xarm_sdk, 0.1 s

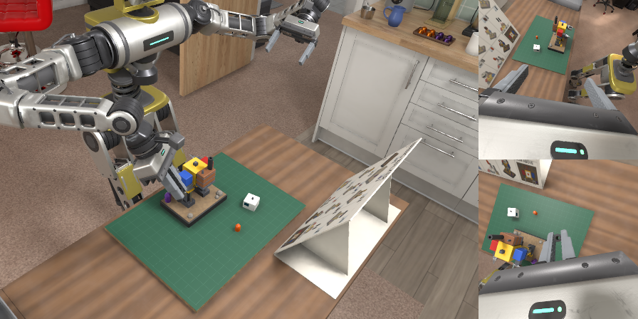R 484 -307 1032, 46 24 -85, 46 -89 0, 12. L 384 271 1142, 3 -80 -59, -100 -4 0, 110. Base. Camera 920 -766 1666, -41 65 -64, 79 60 10
right.set_servo_cartesian([483.7, -306.5, 1031.7, -180.0, -31.3, 27.6])
right.set_gripper_position(96)
left.set_servo_cartesian([384.3, 270.8, 1141.7, 179.9, -53.6, -87.9])
left.set_gripper_position(850)
base.move(0.0, 0.0, 0.0)

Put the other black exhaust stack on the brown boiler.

right.set_servo_cartesian([468.1, -259.1, 1046.4, -179.9, -31.3, 40.8])
right.set_gripper_position(0)
left.set_servo_cartesian([384.4, 270.9, 1141.7, 180.0, -53.6, -87.9])
